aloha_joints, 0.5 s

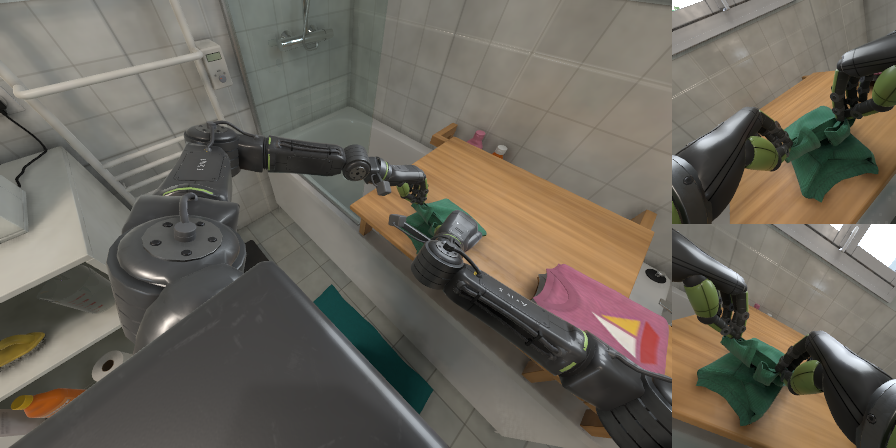R joints 63 5 -90 98 -1 -89 100, 509 107 854, 45 16 -88, 89 -8 45, 0, tips 12 50 120, 21 54 125, 3 56 126, -12 49 121, -27 51 109. L joints 63 64 -81 101 72 -16 18, 549 214 855, 24 -37 -90, -84 38 -39, 0, tips 16 -50 120, 21 -56 126, 4 -52 124, -13 -50 122, -27 -52 110. Torso joints 367. Base. Head 45 52. Camera 76 55 1328, 43 43 -79, 71 -71 0
[1.102, 1.115, -1.412, 1.762, 1.264, -0.286, 0.311, 0.00, 0.016, -0.050, 0.120, 0.021, -0.056, 0.126, 0.004, -0.052, 0.124, -0.013, -0.050, 0.122, -0.027, -0.052, 0.110, 1.101, 0.083, -1.579, 1.710, -0.026, -1.548, 1.739, 0.00, 0.012, 0.050, 0.120, 0.021, 0.054, 0.125, 0.003, 0.056, 0.126, -0.012, 0.049, 0.121, -0.027, 0.051, 0.109, 0.367, 0.000, 0.000, 0.000, 0.786, 0.908]

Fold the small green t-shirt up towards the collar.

[0.870, 1.163, -1.323, 1.776, 1.103, -0.024, 0.337, 0.00, 0.016, -0.056, 0.118, 0.020, -0.046, 0.122, 0.005, -0.050, 0.123, -0.013, -0.050, 0.122, -0.027, -0.052, 0.110, 1.024, 0.022, -1.703, 1.662, -0.244, -1.632, 1.847, 0.00, 0.017, 0.056, 0.117, 0.020, 0.045, 0.122, 0.004, 0.050, 0.122, -0.012, 0.049, 0.122, -0.027, 0.051, 0.109, 0.366, 0.000, 0.000, 0.000, 0.787, 0.908]
